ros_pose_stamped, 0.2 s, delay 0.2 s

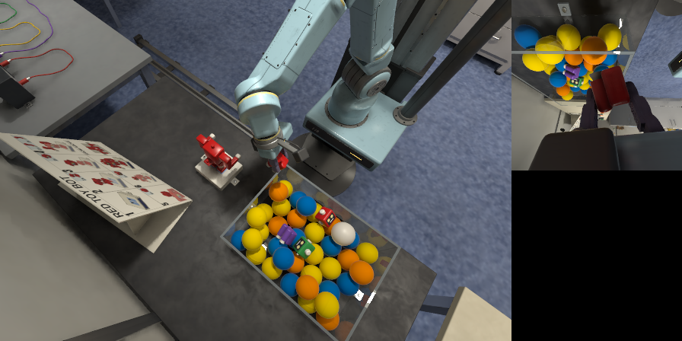R 504 -15 197, 6 41 -91, -98 -16 -14, 36. Base. Camera 747 112 763, -32 -26 -91, -64 77 1
pose: {position: {x: 0.5035, y: -0.0152, z: 0.1973}, orientation: {x: -0.755, y: 0.621, z: 0.109, w: 0.181}}
gripper: {position: 0.0360}
base: {forward: 0.0000, left: 0.0000, turn_left: 0.000}

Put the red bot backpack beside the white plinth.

pose: {position: {x: 0.5008, y: -0.1333, z: 0.1990}, orientation: {x: -0.695, y: 0.660, z: 0.152, w: 0.241}}
gripper: {position: 0.0000}
base: {forward: 0.0000, left: -0.0001, turn_left: 0.000}
